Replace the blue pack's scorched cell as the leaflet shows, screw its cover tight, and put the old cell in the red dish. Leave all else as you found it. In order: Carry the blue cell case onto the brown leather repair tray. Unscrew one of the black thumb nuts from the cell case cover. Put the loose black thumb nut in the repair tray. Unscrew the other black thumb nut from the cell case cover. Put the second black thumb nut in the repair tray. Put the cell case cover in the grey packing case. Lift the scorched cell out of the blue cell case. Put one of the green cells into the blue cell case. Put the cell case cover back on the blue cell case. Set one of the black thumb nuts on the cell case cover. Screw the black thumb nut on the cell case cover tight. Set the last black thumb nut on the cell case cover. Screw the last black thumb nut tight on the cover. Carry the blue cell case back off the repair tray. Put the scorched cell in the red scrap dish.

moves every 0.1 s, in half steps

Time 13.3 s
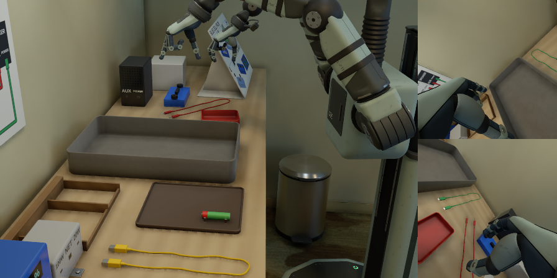C523 R511603665500600502400500497051t513507604i520568606m505572605r492534556e565535615 L479574570500600500600500504060t513511603i513412604m505463562r491466556e565542539

R439580554514506499500t500512500i500495500m500488500
R427560561516508498500i500495500m500495500
R418544566517508500500t500503500m500495500
R413532568517508500500i500499500m500499500
R412526571518510502500t500507499i500496499m500495499r500500499
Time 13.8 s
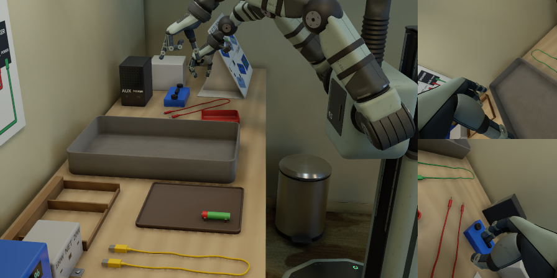C523 R490620683502599516400502504031t513517605i520560606m505561605r492534556e548548626 L479574570500600500600500504060t513511603i513412604m505463562r491466556e565541539

R412524571520510501500t499500500i500499500m500499500
R415524568518508502500t500503500i500498500m500498500
R428518558516506502500t500499500i500501500m500501500
R445512545513506501500
R468504523r500500501
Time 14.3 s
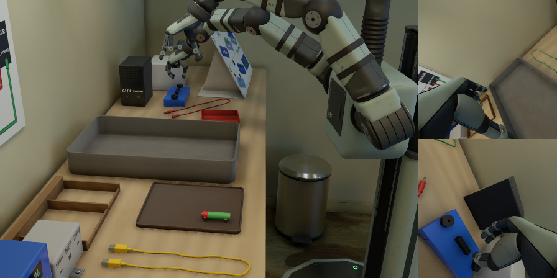C523 R469627701504595530401501511027t513520604i520559605m505560605r492534555e539563639 L479574571500600500600500504060t513511603i513412604m505463562r491466556e566541539

R491498506
hold
hold
hold
hold
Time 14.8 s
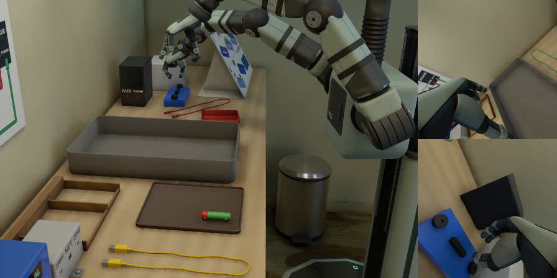C523 R468627702504595530401500512028t513519604i520559605m505560605r492534556e538564640 L479574570500600500600500504060t513511603i513412604m505463562r491466556e566541539

hold
R503496497
hold
R503496497
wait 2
R504512499
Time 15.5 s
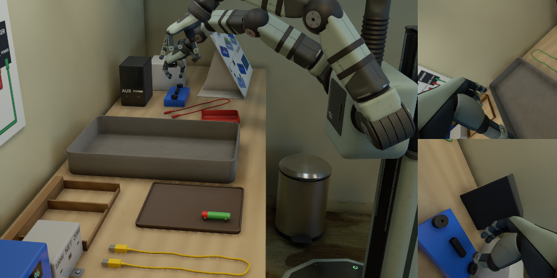C523 R468627702504595531401500512028t512519604i520559605m505560605r492534556e538564640 L479574570500600500600500504060t513511603i513412604m505463562r491466556e566541539

R506530500
R506538500501498502500e485526495
R506540500e486526497
R506536498
R506530500
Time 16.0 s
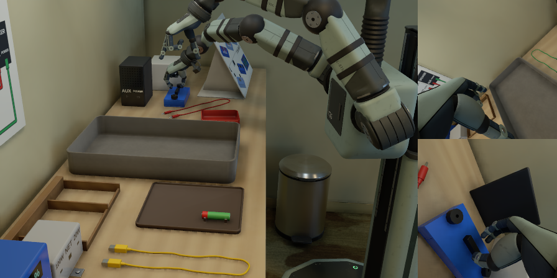C523 R469637702503595531401500511028t513519604i520559605m505560605r492534556e536569639 L479574570500600500600500504060t513511603i513412604m505463562r491466556e566541539

R504526499
R504520499t500501500i500499500m500499500
R504510499t500504500i500496500m500496500
hold
Rt500504500i500496500m500496500
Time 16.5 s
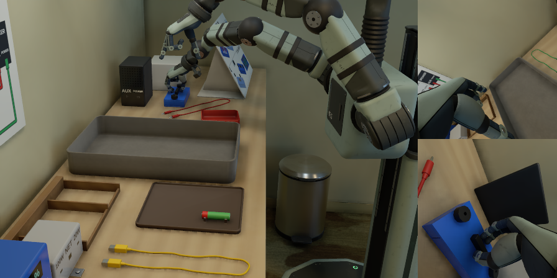C523 R469641702503595531401499511021t513523604i520556605m505557605r492534556e535571639 L479574570500600500600500504060t513511603i513412604m505463562r491466556e566541539

Rt500503500i500496500m500496500
Rt500503500i500496500m500496500
Rt500503500i500496500m500496500
Rt500503500i500495500m500496500
Rt500503500i500495500m500496500
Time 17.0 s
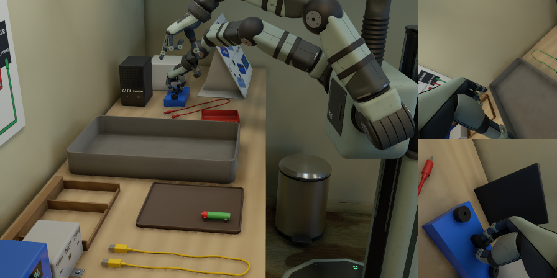C523 R469641702503595531401499511012t513526604i519552605m505551605r492534556e535571639 L479574570500600500600500504060t513511603i513412604m505463562r491466556e566541539

Rt500499500i500495500m500496500
Ri500495500m500495500
Ri500494500m500501500
Rt500501500i500499500m500499500
R504502499t501509498i500497498m500497498r500500499
